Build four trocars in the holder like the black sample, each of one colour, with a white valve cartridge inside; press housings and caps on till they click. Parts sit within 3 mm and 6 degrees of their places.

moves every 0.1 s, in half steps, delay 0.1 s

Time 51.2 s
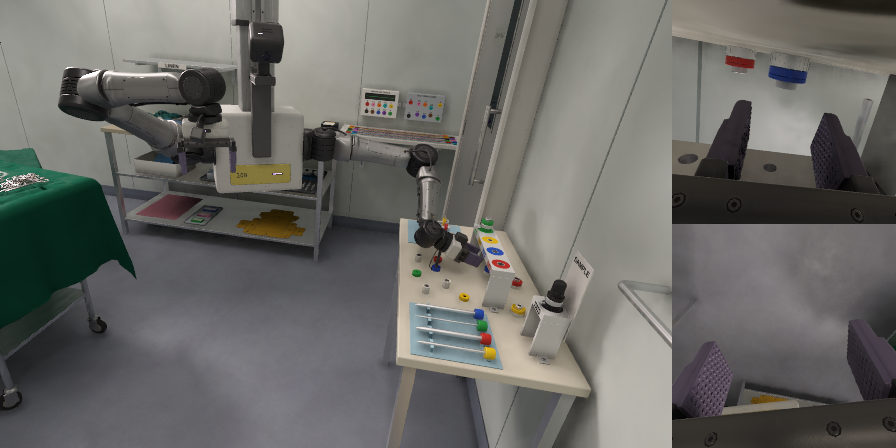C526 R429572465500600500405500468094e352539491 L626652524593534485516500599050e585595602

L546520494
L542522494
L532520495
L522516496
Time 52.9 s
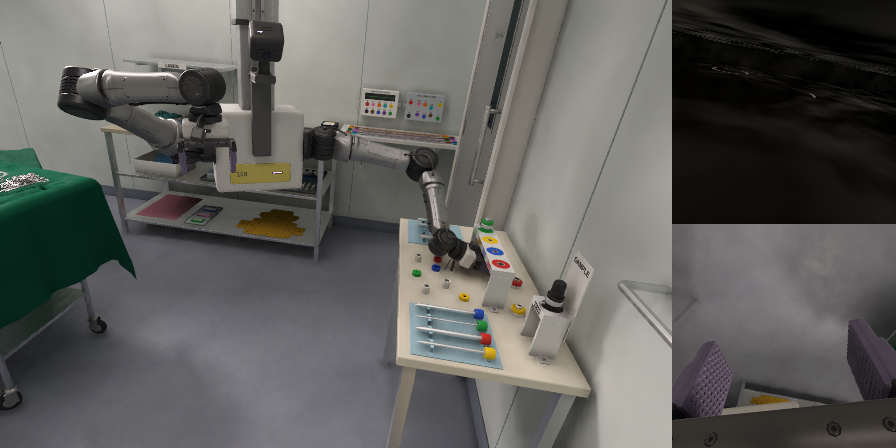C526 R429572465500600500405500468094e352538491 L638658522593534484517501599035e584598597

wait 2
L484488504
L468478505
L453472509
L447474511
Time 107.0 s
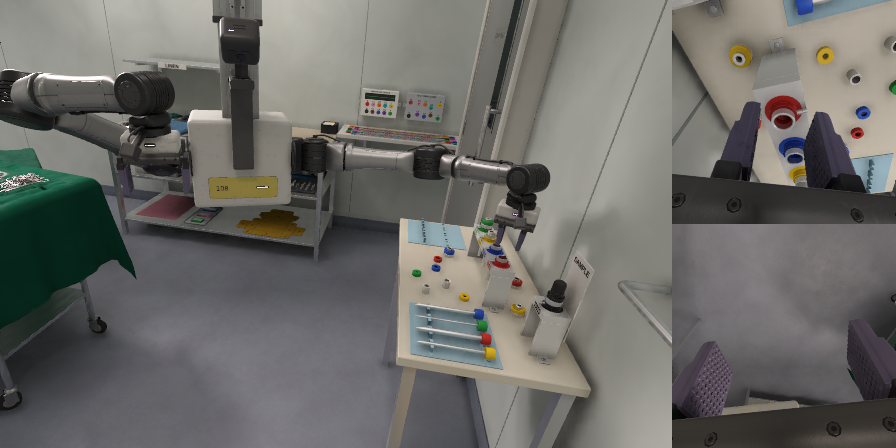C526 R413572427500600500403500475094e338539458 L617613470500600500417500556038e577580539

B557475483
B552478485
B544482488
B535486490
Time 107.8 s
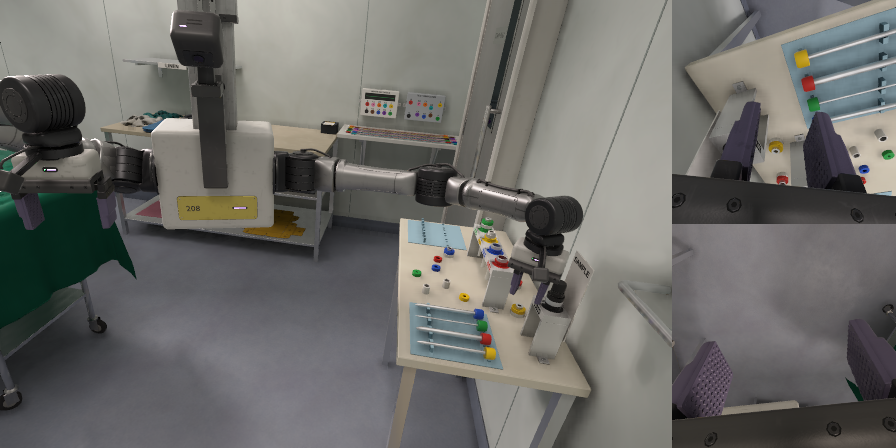C526 R397572390500600500402500482094e325539426 L604613417500600500421500561038e568580490

hold
hold
hold
hold
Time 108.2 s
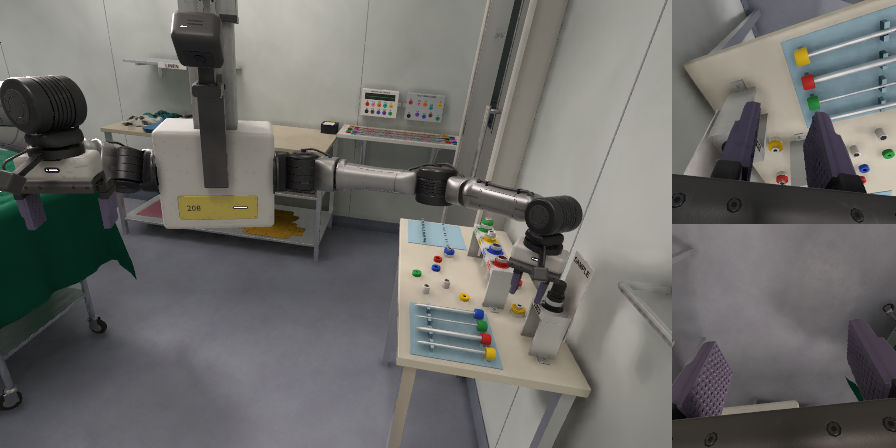C526 R397572391500600500402500482094e325539426 L605613419500600500421500561038e569580491

hold
hold
hold
L492510519500496500496
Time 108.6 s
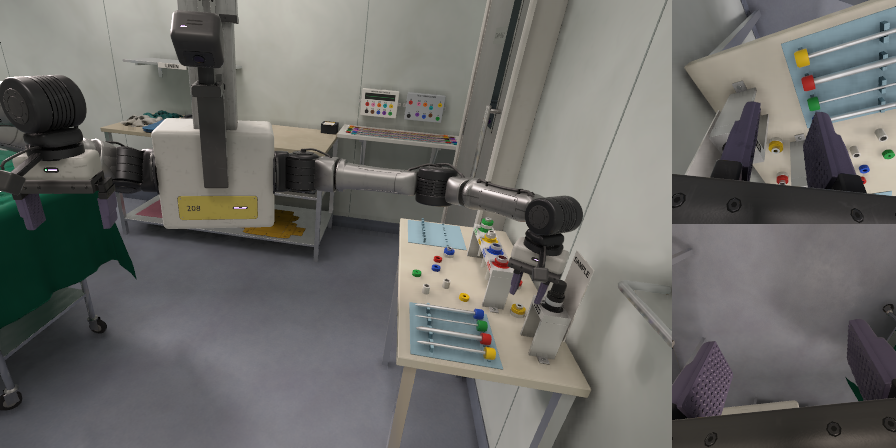C526 R397572391500600500402500482094e325539426 L605613418500600500421500561038e569580490

L484522542500492500500
L475536569500488500500
L468544582500484500500
L465548590500482502500
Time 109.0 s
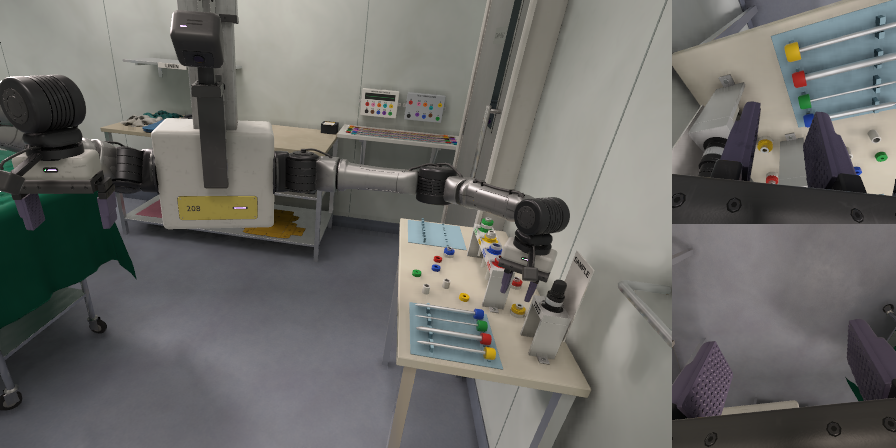C526 R397572390500600500402500482094e325539426 L602617426501600500418501557038e571583501

L463550594500482502500
L461552598500482502500
L461552598500480502500
L461552598500480502500
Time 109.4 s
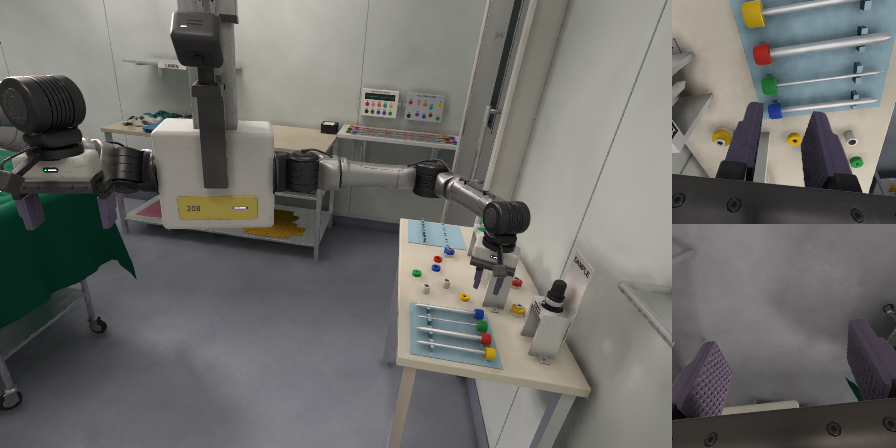C526 R397572390500600500402500482094e325539426 L594627444501600500412501547034e573586523

L463552596500480500500
L463552596500482500500e480500598
L463550596500482502500e475502595
L463550594500482502500e469498591
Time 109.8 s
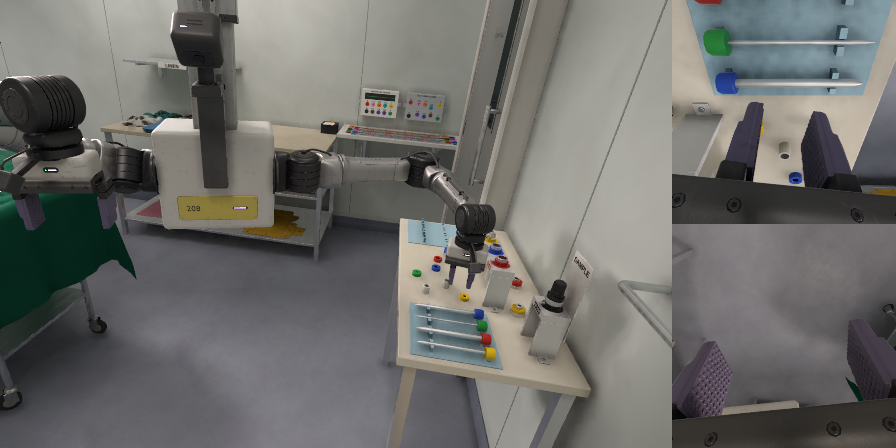C526 R397572390500600500402500482094e325539426 L586638464501600500406501534034e570585544

L465548590500482502500e468492580
L468542580500484500500e468492567
L474534567500488500500e471496557
L481526548500490500500
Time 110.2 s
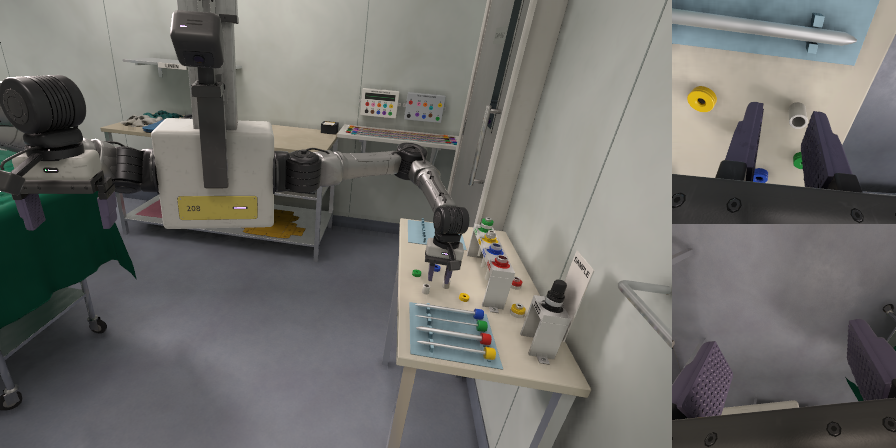C526 R397572390500600500402500482094e325539426 L579647483500600500402500522034e563584561

L487518533
L494508517500496502500
L499502506
L500500500500500500500
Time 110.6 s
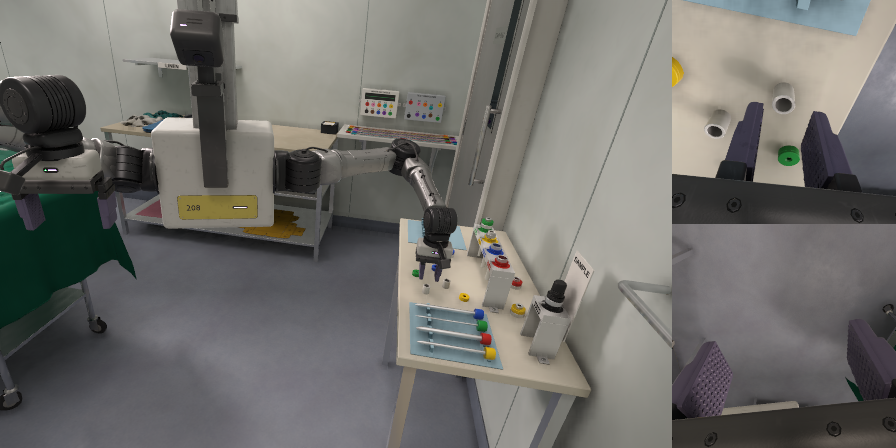C526 R397572390500600500402500482094e325539426 L576652491500600499401500517034e559584568

hold
hold
L500512500
L502526498
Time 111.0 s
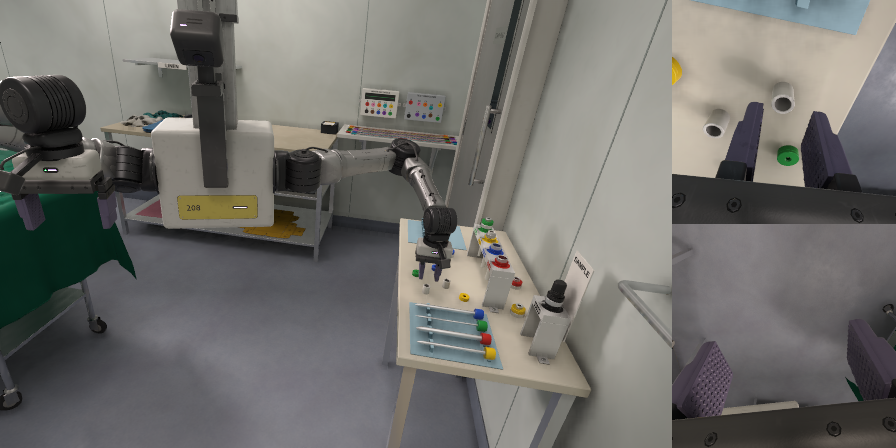C526 R397572390500600500402500482094e325539426 L576652491500600499401500517034e559584568

L502534498
L500534500
L500528502502500500500
L500522500
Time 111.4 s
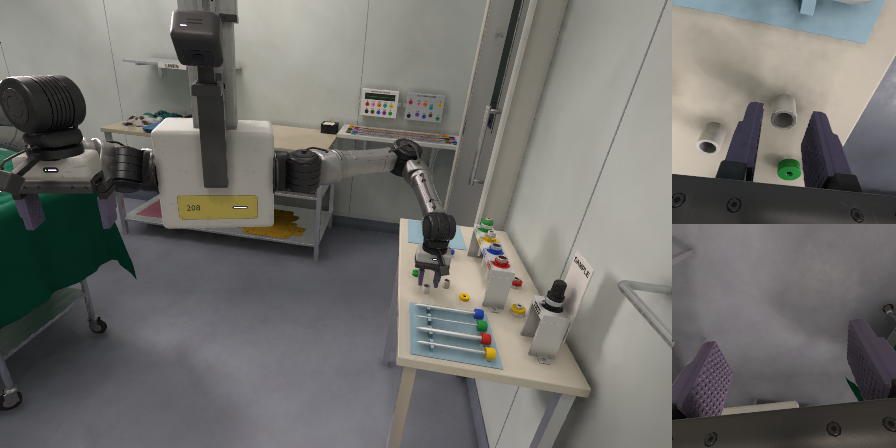C526 R397572390500600500402500482094e325539426 L576658490500600500401500517034e560584566

hold
L500504500
hold
hold
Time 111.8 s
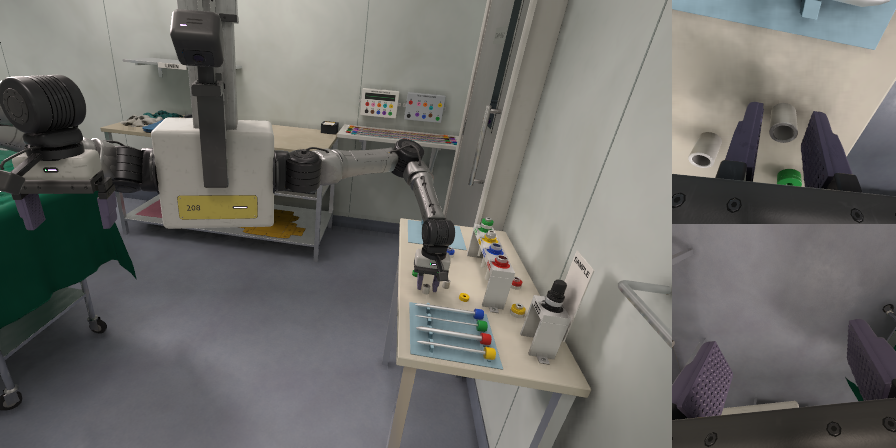C526 R397572390500600500402500482094e325539426 L576660490500600500401500517034e561584565

L500500500500500500466
hold
hold
hold
hold
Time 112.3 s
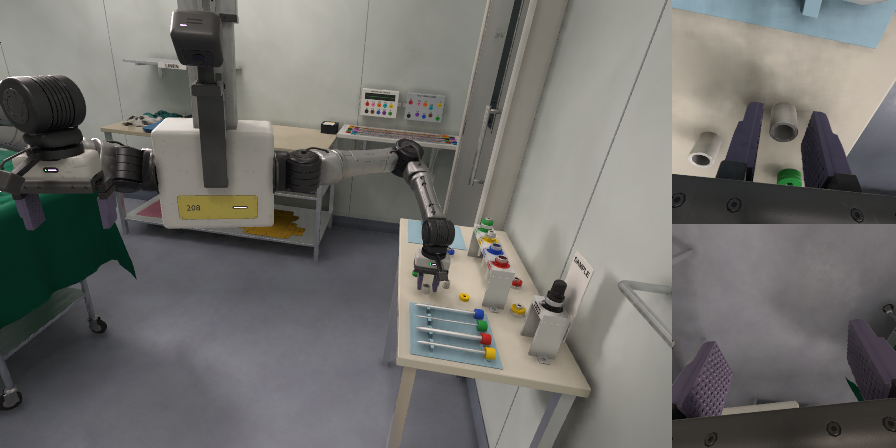C526 R397572390500600500402500482094e325539426 L576661491500600500401500517030e561584565

hold
hold
hold
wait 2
L502478500
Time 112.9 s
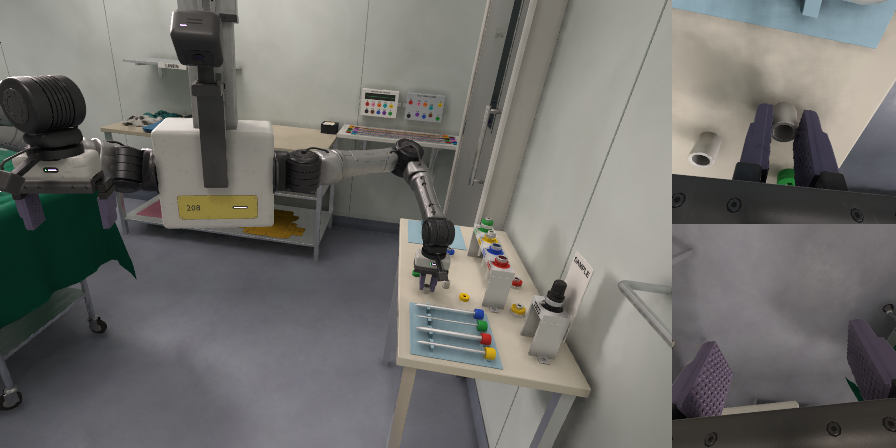C526 R397572390500600500402500482094e325539426 L576661491500600500401500517020e561584565

L508456499e492504517
L528436497
L546424494
L562418492
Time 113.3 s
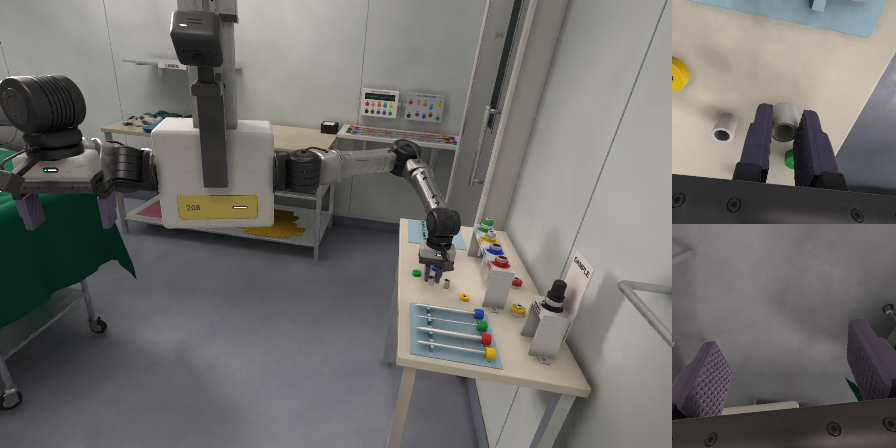C526 R397572391500600500402500482094e325539426 L579651490500600500401500517020e560584567

L567416491
L574422493e510502481
L580428492e515508472
L585434490
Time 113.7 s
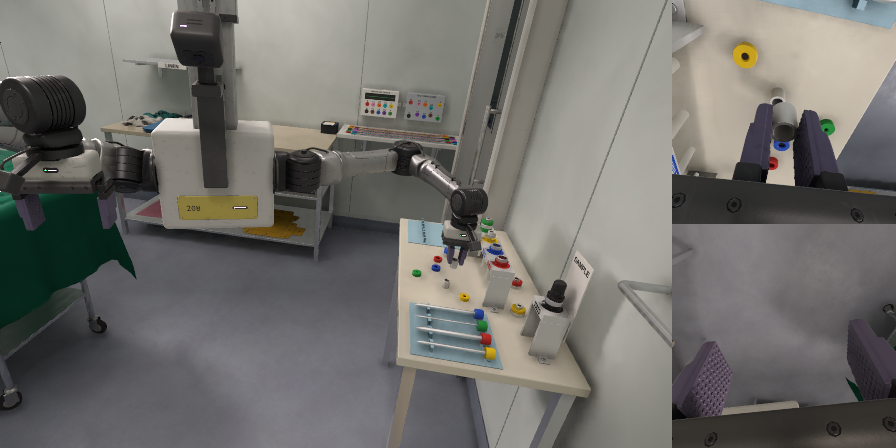C526 R397572390500600500402500482094e325539426 L594634489500600500401500517020e561583564

L589438489
L589446489
L587452489
L577460490
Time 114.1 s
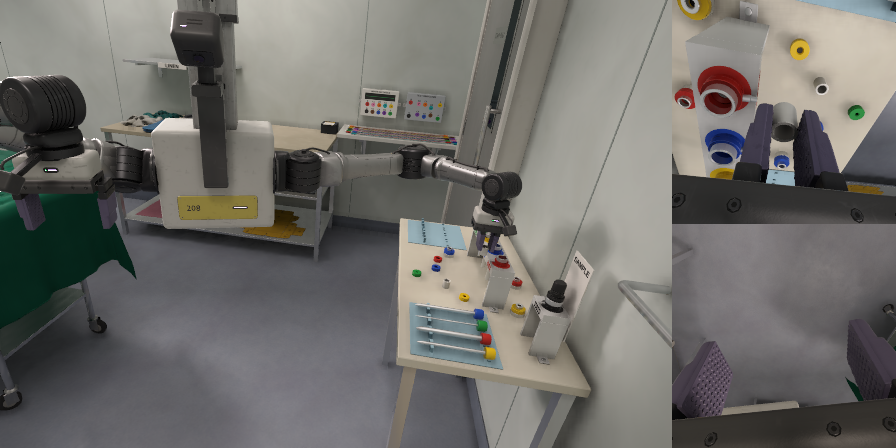C526 R397572390500600500402500482094e325539426 L612622487499600500401499517020e566584555

L564472494
L540494496
L522512498
L508514499
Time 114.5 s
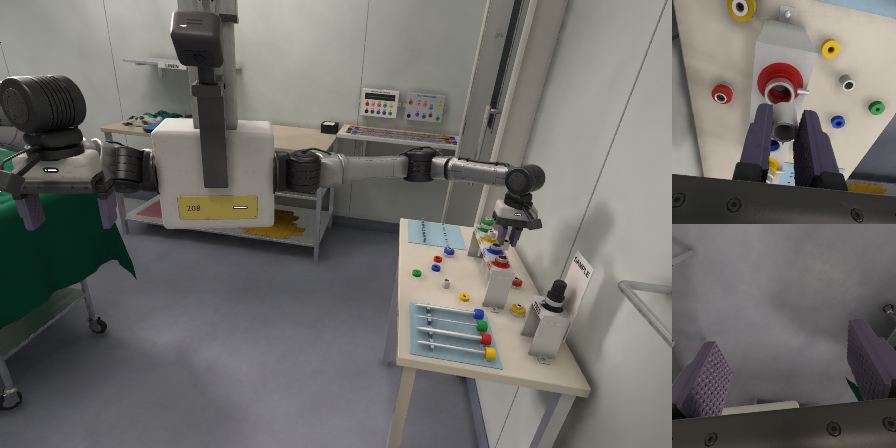C526 R397572390500600500402500482094e325539426 L623617485500600500401500517020e569583546

hold
L500502500
hold
hold
L500510500
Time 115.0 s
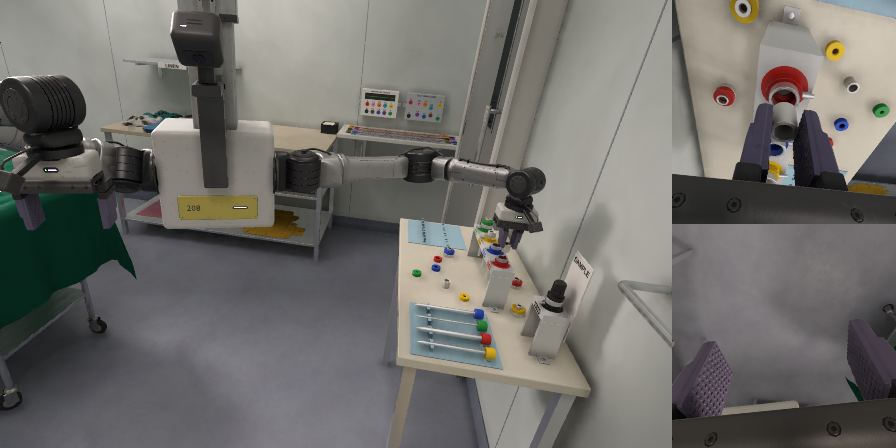C526 R397572390500600500402500482094e325539426 L624619485500600500401500517020e569583545

L500520502
L500526502
L500524502
L500522500
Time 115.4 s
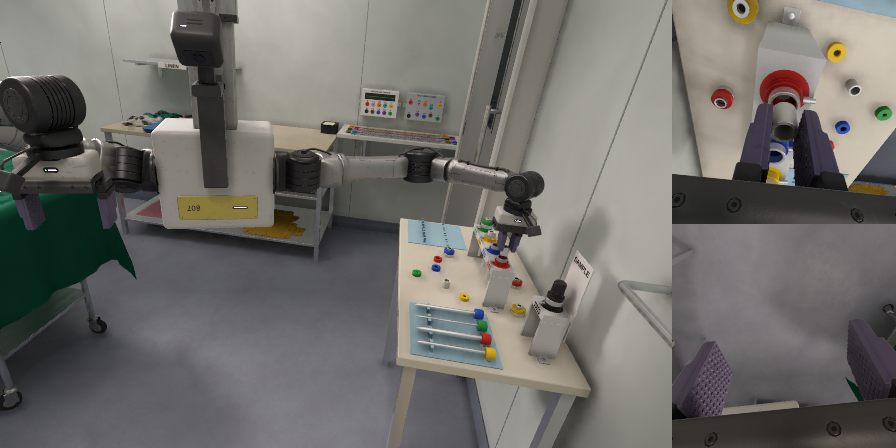C526 R397572390500600500402500482094e325539426 L624622486500600501401500517020e569584546

L498520500
L498512500
hold
hold
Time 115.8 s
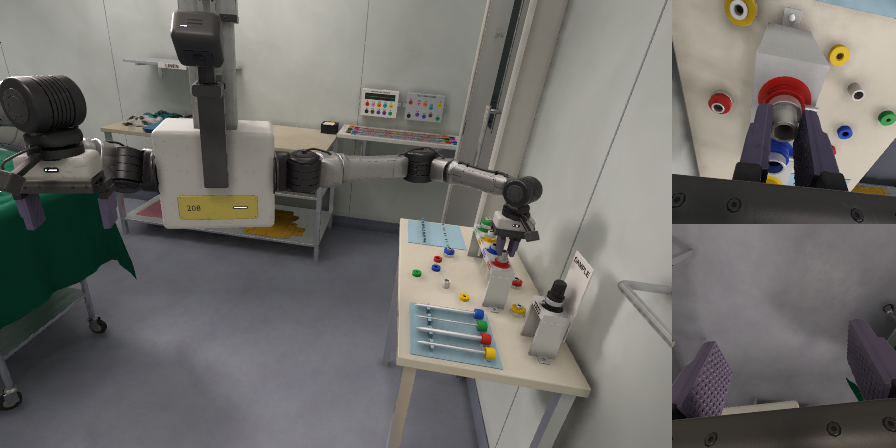C526 R398572390500600500402500482094e325539426 L624625486500600500401500517020e569583546

L498512500
L496518500
L496522500
L496522500
L496522502
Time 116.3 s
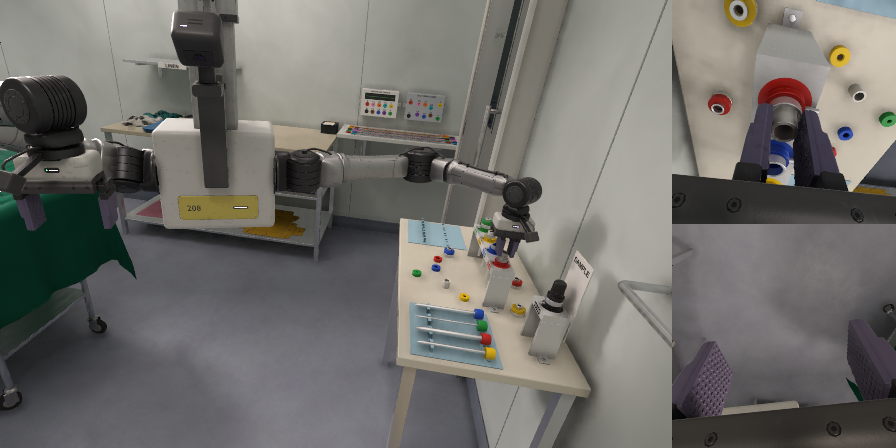C526 R398572390500600500402500482094e325539426 L624626486500600500401500517020e569583547

hold
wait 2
L494516501
L492516501
hold
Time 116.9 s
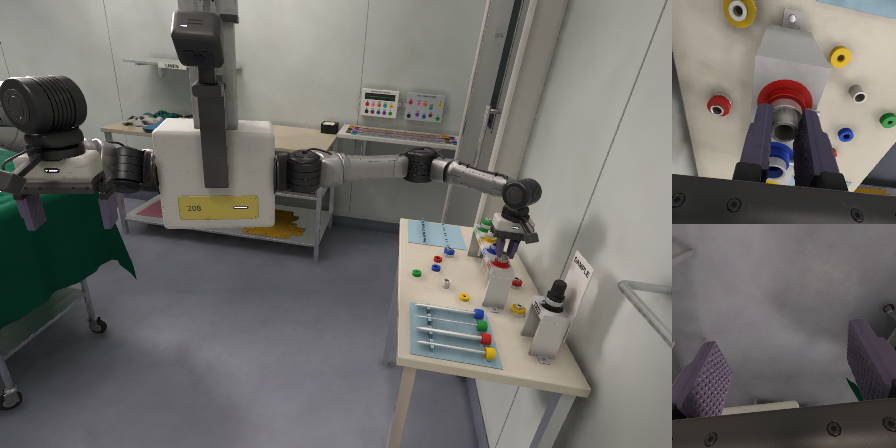C526 R398572390500600500402500482094e325539426 L624627486500600500401500517020e569583547

hold
hold
L490518503
L488518503
hold
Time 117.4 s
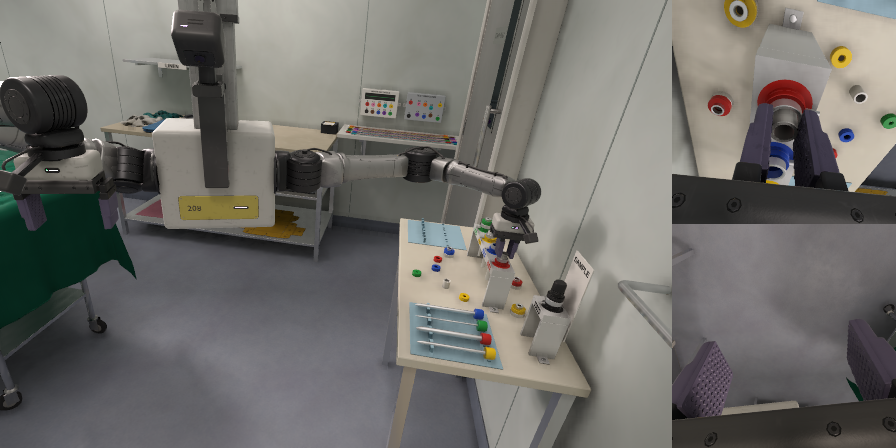C526 R398572390500600500402500482094e325539426 L624627486501600500401501517020e569583547

hold
hold
hold
L492524501
L494530501
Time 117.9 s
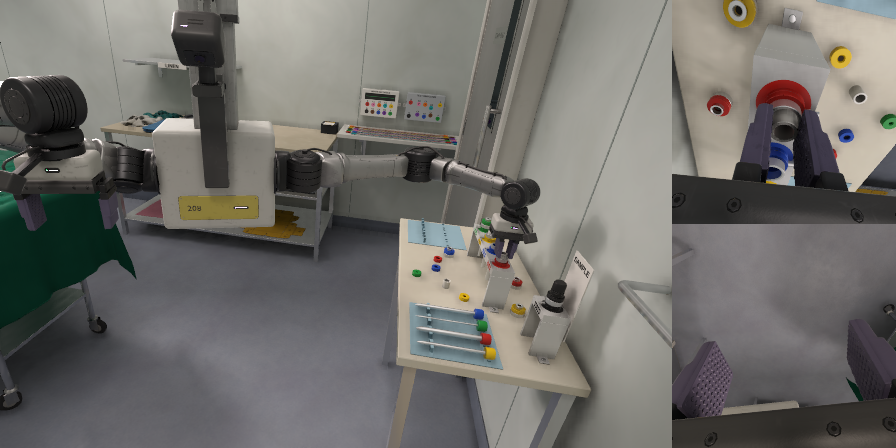C526 R398572390500600500402500482094e325539426 L623627486501600500401501517020e569583548

L494528503
hold
hold
L496514500
L498506500
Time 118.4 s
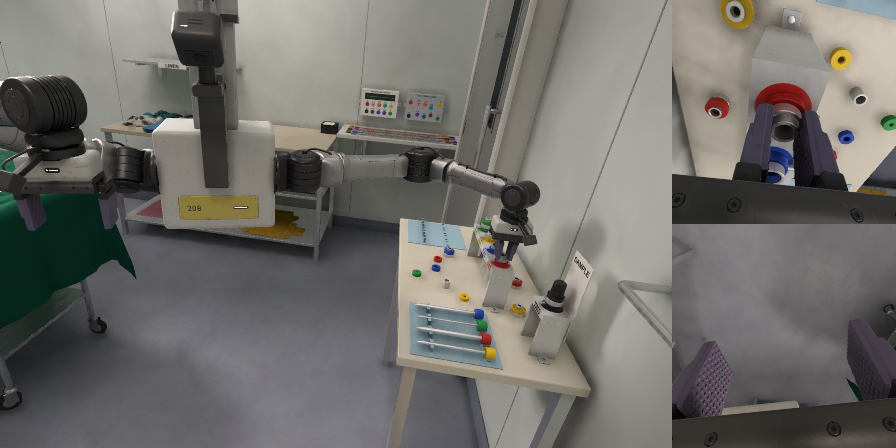C526 R398572390500600500402500482094e325539426 L623628486501600500401501517020e569583547

L500502500500500500500
L500500500500500500517
hold
hold
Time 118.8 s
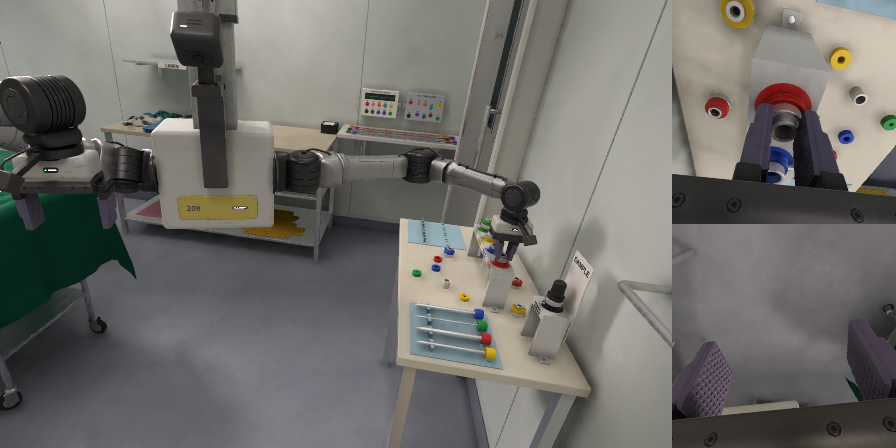C526 R397572390500600500402500482094e325539426 L623628486500600500401500517020e569584547

hold
hold
hold
hold
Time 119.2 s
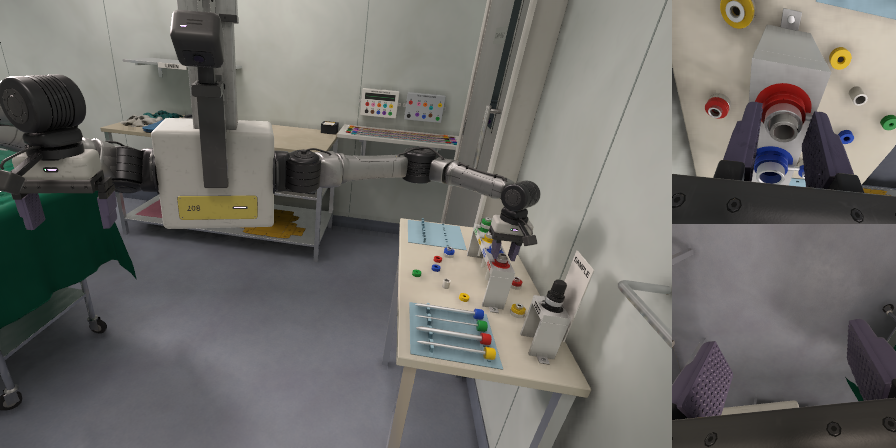C526 R397572390500600500402500482094e325539426 L623628486500600500401500517037e569583547

hold
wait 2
L502490498500492500512
L504478496500484500500
L507468491500474500500
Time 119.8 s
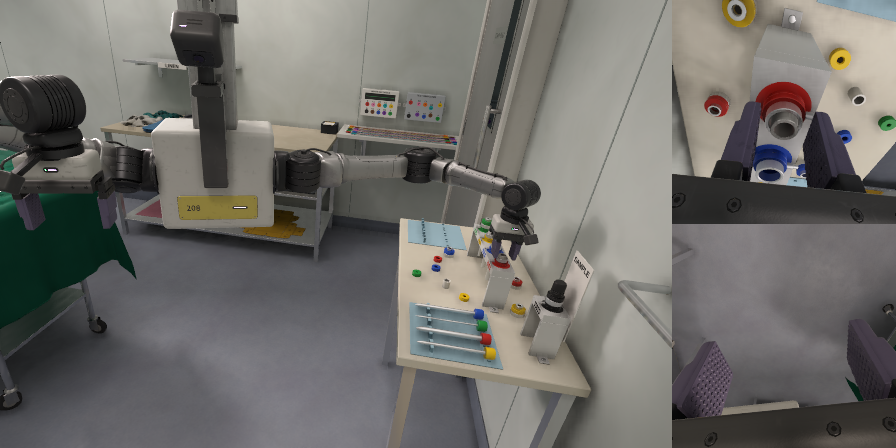C526 R397572390500600500402500482094e325539426 L623627485500600500401500513037e569583547

L513466489500468500500
L518468482500464500500
L522474478500462500500
L527482471500460500500
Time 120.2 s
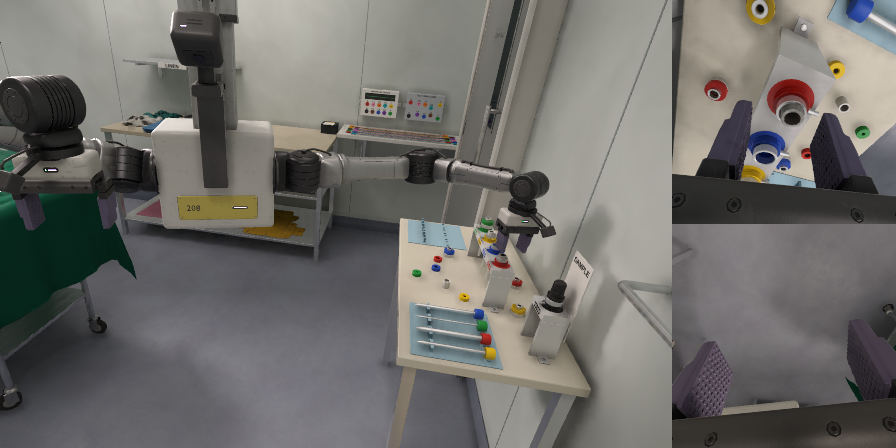C526 R397572390500600500402500482094e325539426 L626620483500600500400500490049e570583542

L533490469500460500500
L537498466500462500500
L537504466500462500500
L531512469500462500500
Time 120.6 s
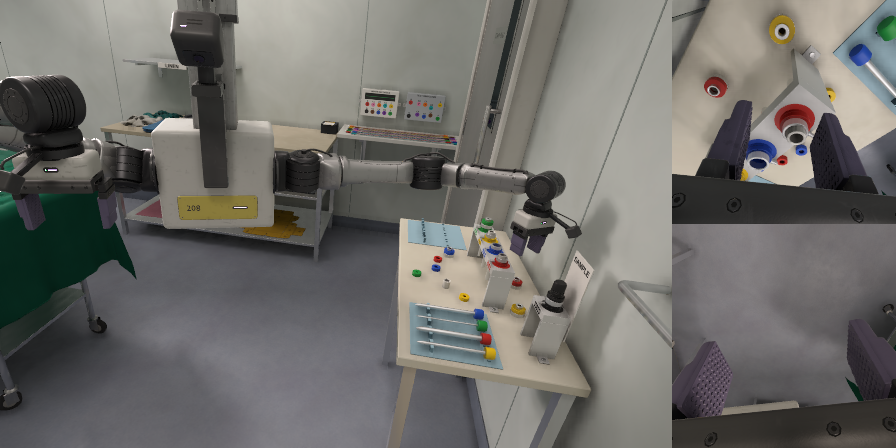C526 R397572390500600500402500482094e325539426 L633618476500600500407500463049e572584531

L526520473500462500500
L520530480500462498500
L517538486500460498500
L509546493500460500500
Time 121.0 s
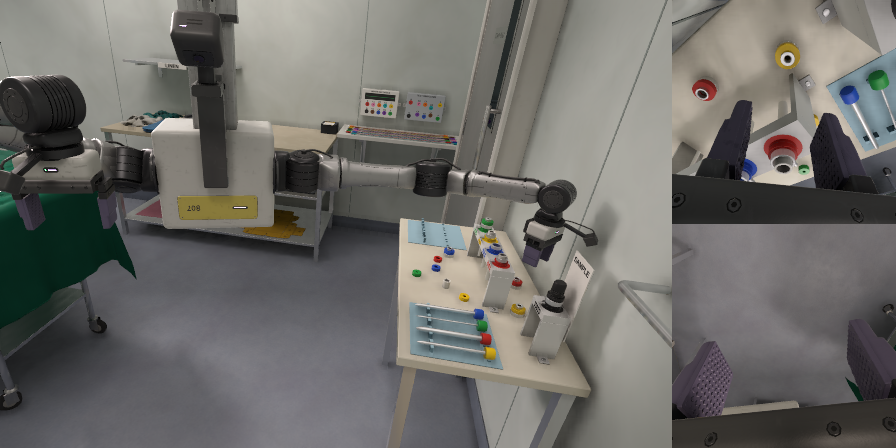C526 R397572390500600500402500482094e325539426 L638623471500600500421500439049e573585520

L504552496500462500500
L502554498500462500500
L502556500500462500500
L502556500500462500500
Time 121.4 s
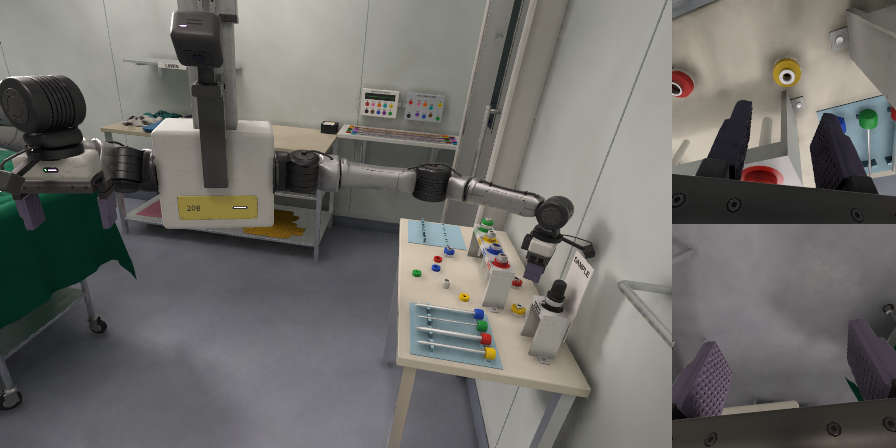C526 R397572390500600500402500482094e325539426 L639634470500600500441500419049e573588518

L502556498500462500500
L502554498500462500500
L500552498500464500500
L500546500500468500500
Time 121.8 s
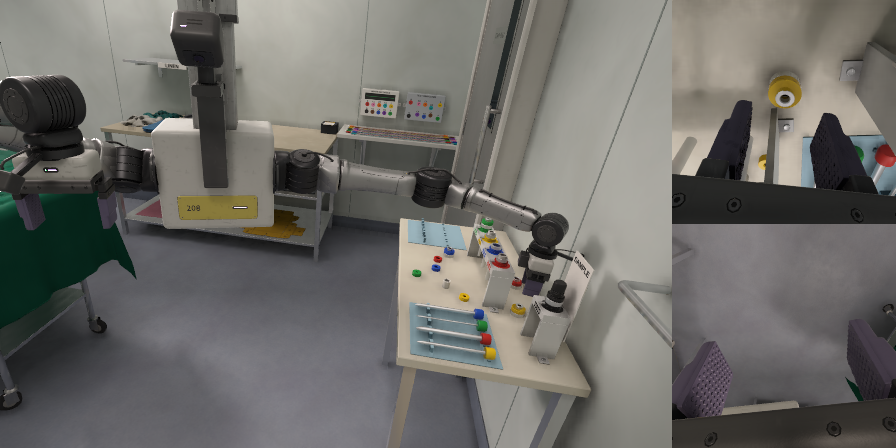C526 R397572390500600500402500482094e325539426 L640645470500600500465500406049e573591516

L502538500500474500500
L502528500500480498500
L500520498500488498500
L500510500500494500500
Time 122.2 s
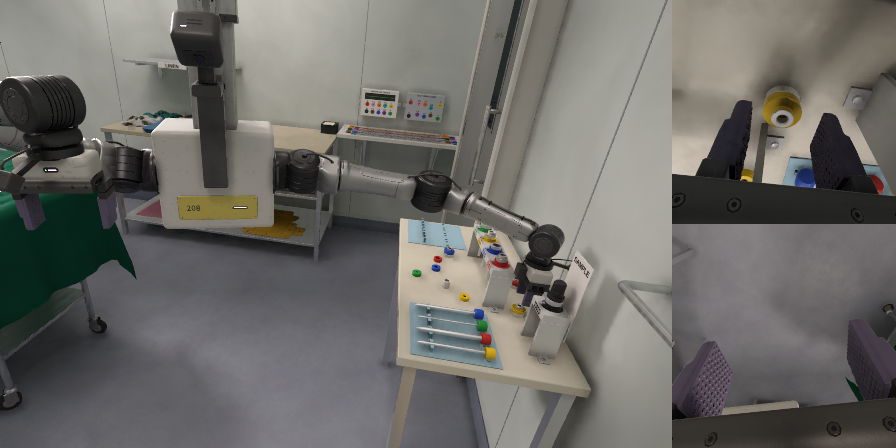C526 R397572390500600500402500482094e325539426 L640652470500600500482500402049e573593515

hold
hold
hold
L500514500
L500530500
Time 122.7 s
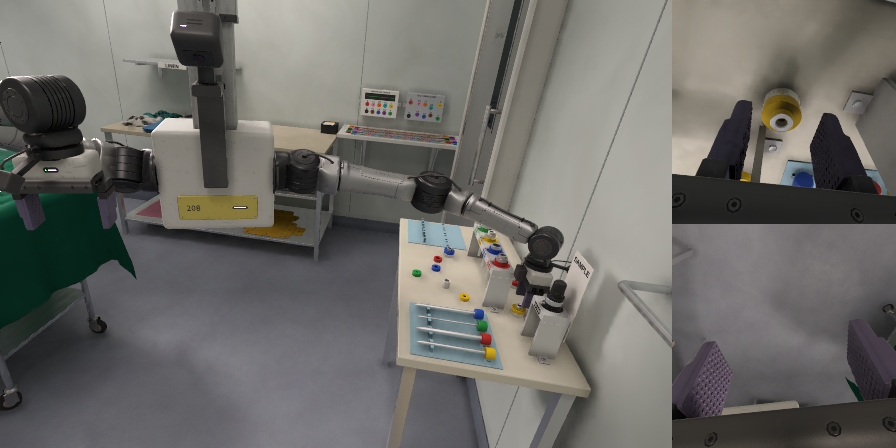C526 R397572390500600500402500482094e325539426 L640653470500600500483500401049e573594514

L500542498
L500540498
L500534498
L500526500
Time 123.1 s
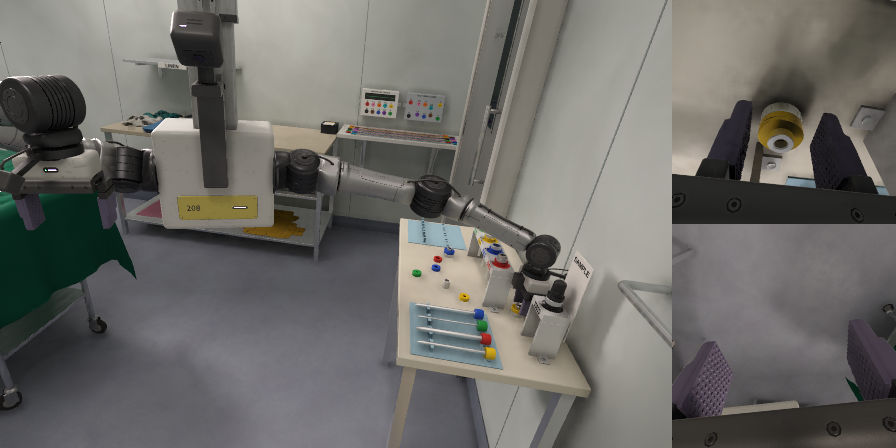C526 R397572390500600500402500482094e325539426 L640660469500600500483500401049e572597512

L500514502
hold
L500500500
hold
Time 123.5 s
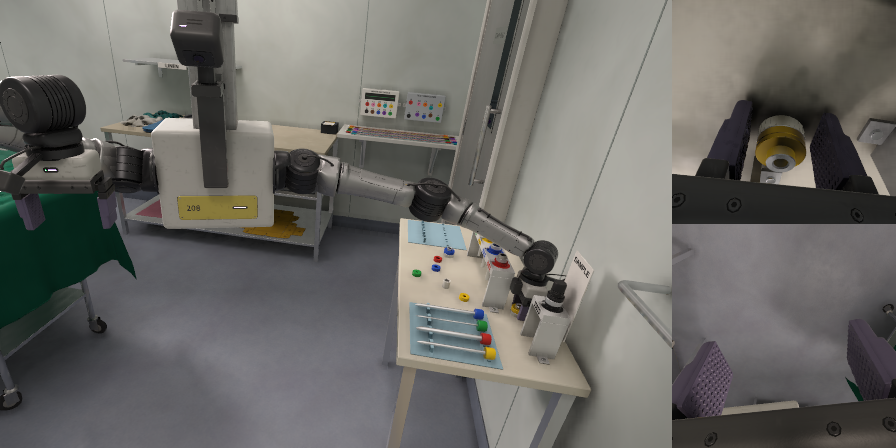C526 R397572390500600500402500482094e325539426 L640664470500600500483500401049e572598511

L500500500500500500460
L500500500500500500460
L500500500500500500460
hold
L500500500500500500460
hold
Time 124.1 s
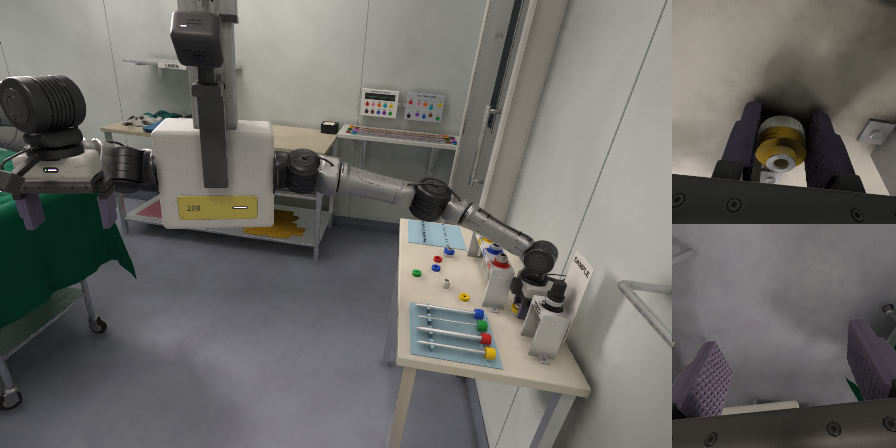C526 R397572390500600500402500482094e325539426 L640664470500600500483500401037e572598511

hold
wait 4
L500478500
L500452500
L502426500
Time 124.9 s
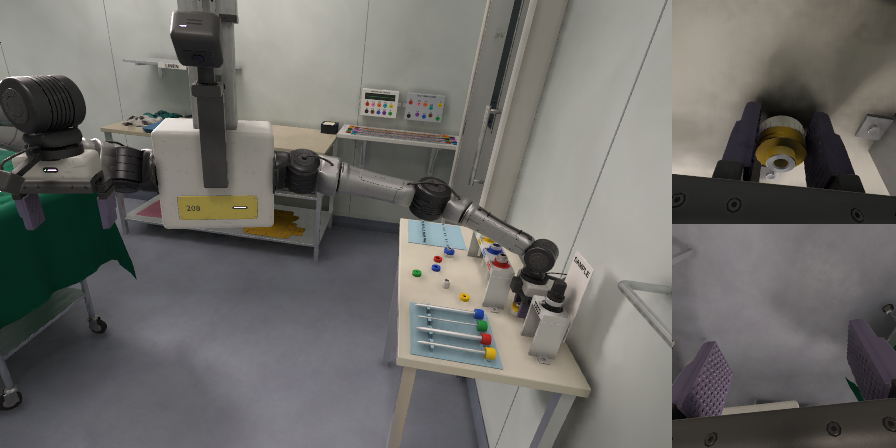C526 R397572390500600500402500482094e325539426 L640661470500600500483500401036e572598511

L500412500
L498404502
L499400506
L499396510
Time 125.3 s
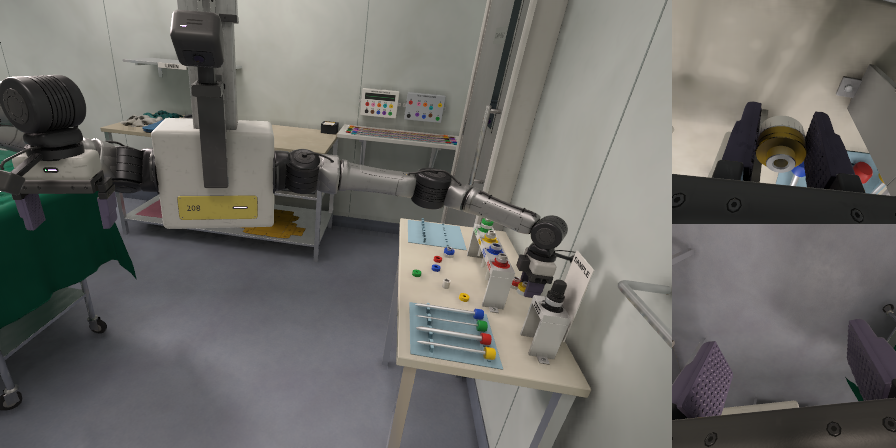C526 R397572390500600500402500482094e325539426 L640643470500600500483500401036e573591516

L500394516
L496406541
L491424569
L487454596
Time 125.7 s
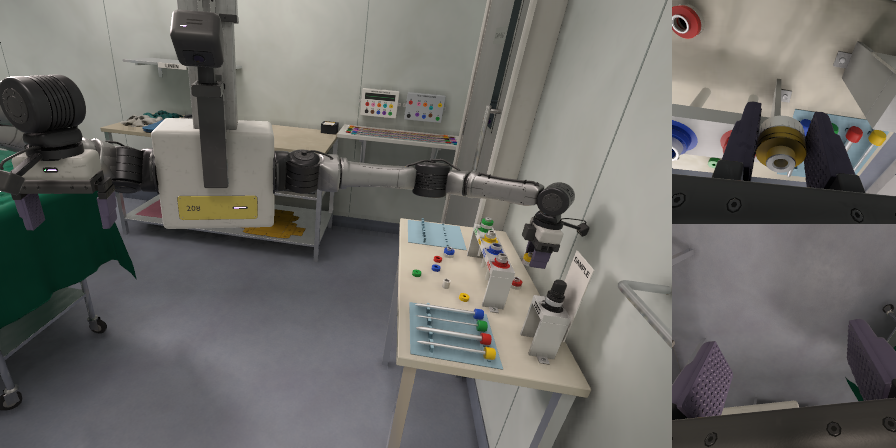C526 R397572390500600500402500482094e325539426 L639623476500600500483500401036e573586521

L484476608
L485492612e482488602
L485498610e473490597
L484500608
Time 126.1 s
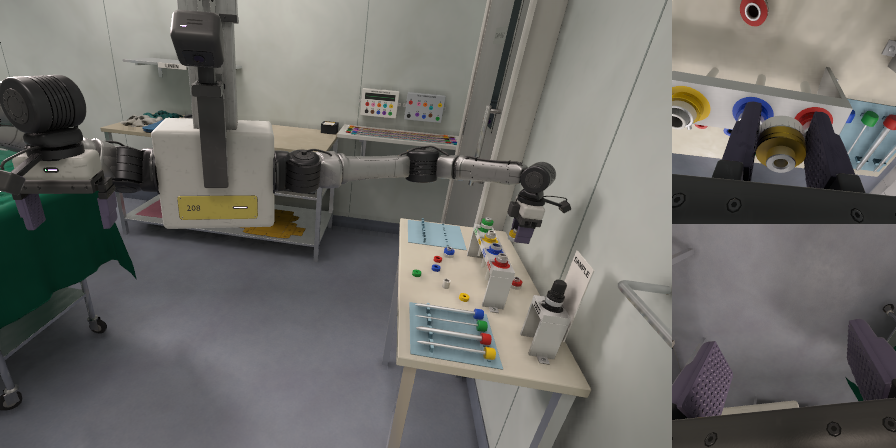C526 R397572390500600500402500482094e325539426 L636618498500600500483500401036e570582542

L486500606
L489500594
L489504573
L494514545
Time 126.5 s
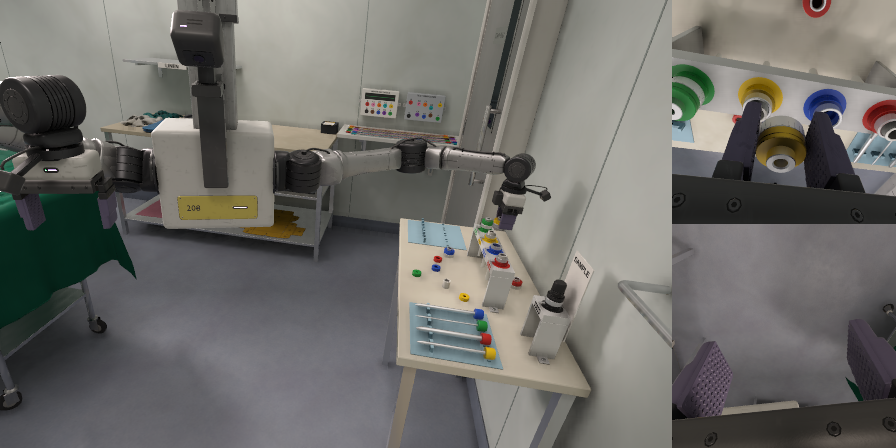C526 R397572391500600500402500482094e325539426 L633618518500600500483500401036e564580558

L498522518
L500518504
L500506500
hold
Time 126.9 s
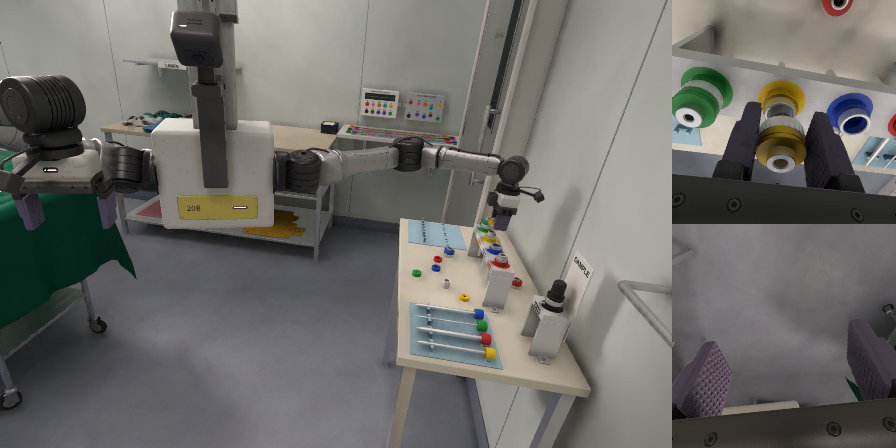C526 R397572390500600500402500482094e325539426 L633621522500600500483500401036e562580563

hold
L498508502499500492500
L494518503499500486500
L494524503496500484500
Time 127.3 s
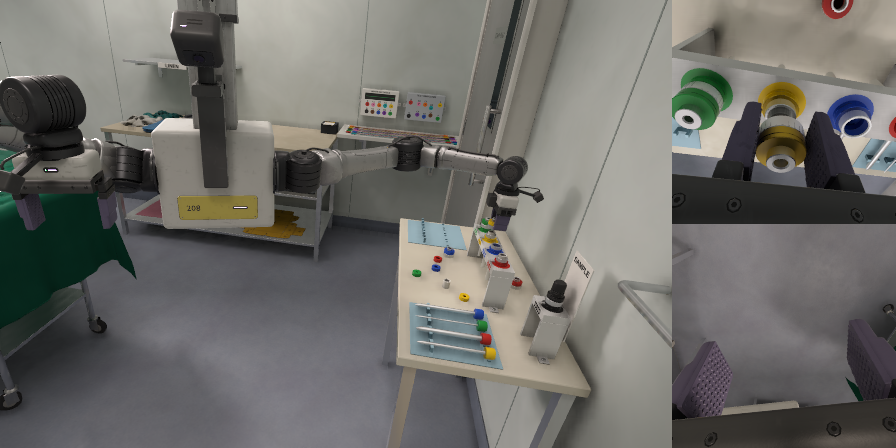C526 R397572390500600500402500482094e325539426 L632622522504600500483501401036e561580564

L496522500497500488500
L500516500
L502512500
L504506500500500502500
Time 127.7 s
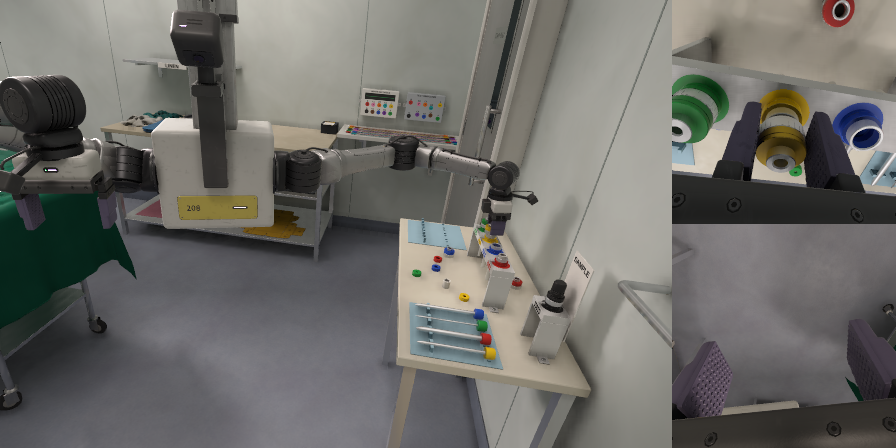C526 R397572390500600500402500482094e325539426 L632626522510599499483500401036e559580568

L504504500500500504500
L502504500501500508500
L502504498501500512500
L500504498503500514500
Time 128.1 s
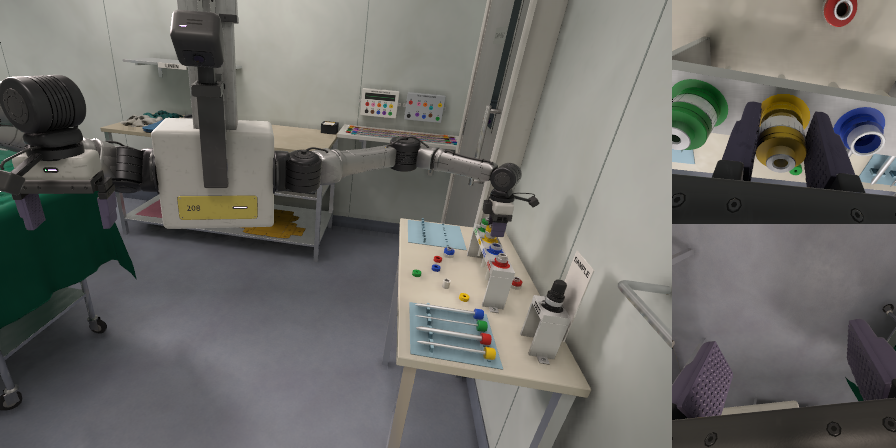C526 R397572390500600500402500482094e325539426 L632628522506600499483500401036e560580567

L500504500503500510500
L500506500501500506500
L500508500500500502500
hold
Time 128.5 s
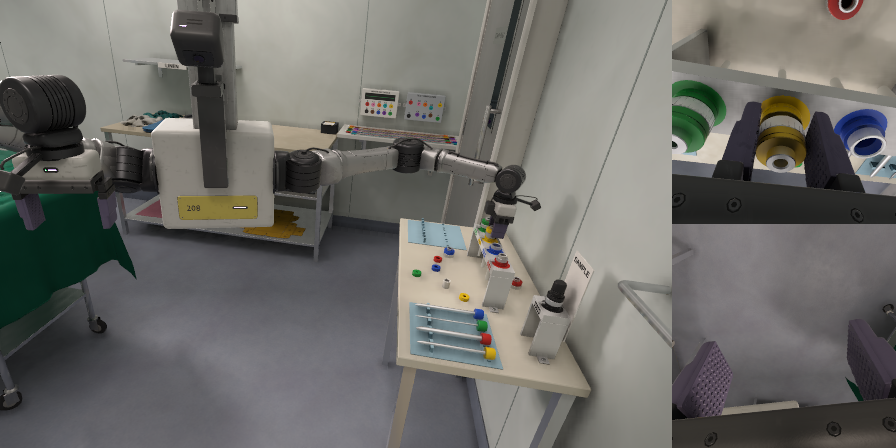C526 R397572390500600500402500482094e325539426 L632629522500600500483500401036e562581563

hold
hold
L498510500
L494520501
L492526501
